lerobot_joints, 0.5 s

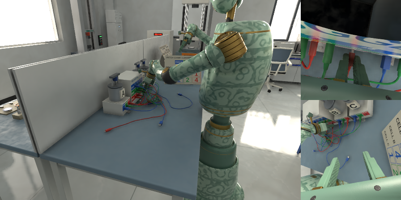R joints -15 68 51 106 -111 121 141, 352 -458 314, 35 55 -75, 26 -83 -49, 50. L joints 60 -10 -69 59 57 -98 92, 542 -84 53, 38 -1 -92, 0 -100 1, 11. Torso joints 386. Base. Camera 134 1039 499, 28 -87 -40, -95 -31 1
{"right_j1.pos": -14.9, "right_j2.pos": 67.8, "right_j3.pos": 51.2, "right_j4.pos": 106.4, "right_j5.pos": -111.1, "right_j6.pos": 120.6, "right_j7.pos": 141.0, "right_grip.pos": 46, "left_j1.pos": 60.3, "left_j2.pos": -9.9, "left_j3.pos": -69.2, "left_j4.pos": 59.0, "left_j5.pos": 57.4, "left_j6.pos": -97.6, "left_j7.pos": 92.2, "left_grip.pos": 10, "t1.pos": 385.9, "forward.pos": 0.0, "left.pos": 0.0, "turn_left.pos": 0.0}

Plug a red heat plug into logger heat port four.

{"right_j1.pos": -14.7, "right_j2.pos": 68.1, "right_j3.pos": 50.7, "right_j4.pos": 106.0, "right_j5.pos": -110.9, "right_j6.pos": 120.2, "right_j7.pos": 141.0, "right_grip.pos": 46, "left_j1.pos": 61.6, "left_j2.pos": -11.3, "left_j3.pos": -68.9, "left_j4.pos": 54.4, "left_j5.pos": 56.8, "left_j6.pos": -94.3, "left_j7.pos": 89.0, "left_grip.pos": 0, "t1.pos": 385.8, "forward.pos": 0.1, "left.pos": -0.2, "turn_left.pos": 0.0}
